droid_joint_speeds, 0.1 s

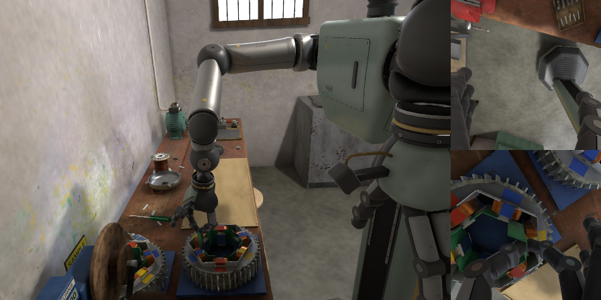R joints 91 4 -117 88 -67 -5 -147, 513 -15 124, 12 -10 -99, 77 -62 15, 0, tips 0 -7 143, 23 78 145, 0 6 145, -23 78 145. L joints 18 137 -21 135 -58 32 -141, 302 451 400, 0 0 -100, 0 -100 0, 126, tips 0 76 145, 23 -74 147, 0 -74 147, -23 -74 147. Torso joints 814. Base. Camera 529 684 649, -13 -92 -38, -99 16 -4

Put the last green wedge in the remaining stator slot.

[-0.01, 0.00, -0.01, -0.01, 0.01, 0.00, -0.01, 1.00, 0.000, 0.000, 0.000, 0.000, 0.000, 0.000, 0.000, 0.000, 0.000, 0.000, 0.000, 0.000, -0.01, 0.00, 0.01, -0.01, 0.00, 0.00, 0.00, 0.00, 0.000, 0.000, 0.000, 0.000, 0.000, 0.000, 0.000, 0.000, 0.000, 0.000, 0.000, 0.000, -0.001, 0.000, 0.000, 0.00]
